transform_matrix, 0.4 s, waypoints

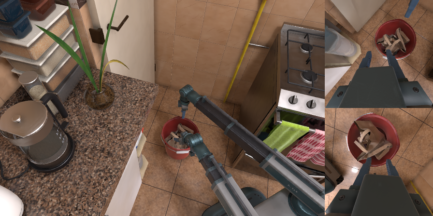R 836 32 461, -1 0 -100, 89 -45 0, 40. L 671 161 504, 57 -1 -82, -2 -100 0, 40. Camera 143 570 1717, 52 -28 -81, -46 -89 2
right matrix: 0.453 0.891 -0.007 0.836 0.891 -0.453 -0.004 0.032 -0.006 -0.005 -1.000 0.461; gripper: 0.040
left matrix: 0.819 -0.023 0.574 0.671 -0.022 -1.000 -0.010 0.161 0.574 -0.004 -0.819 0.504; gripper: 0.040

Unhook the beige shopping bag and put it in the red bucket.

done
